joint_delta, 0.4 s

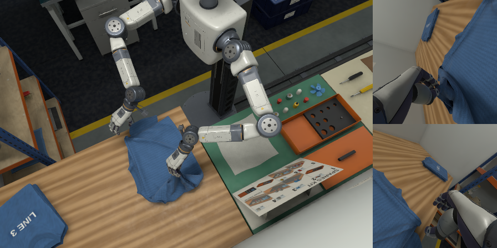R joints 85 6 -110 80 39 -62 93, 631 65 954, 14 1 -99, 99 8 14, 59, tips 15 10 124, 21 84 125, 4 84 125, -13 85 121, -28 87 109. L joints 40 72 -59 112 29 -58 33, 532 410 951, 9 40 -91, -98 20 0, 0, tips 18 -47 121, 21 -59 127, 4 -51 124, -12 -49 122, -27 -52 110. Torso joints 788. Base. Camera 655 737 2201, -22 -36 -91, -81 58 -4

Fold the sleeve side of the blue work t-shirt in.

R500500500500500500500501t500500500i500500500m500500500r500500500l500500500 L481468481521429489497500t501479488i498521492m500505497r500500500l500500500 B500500500
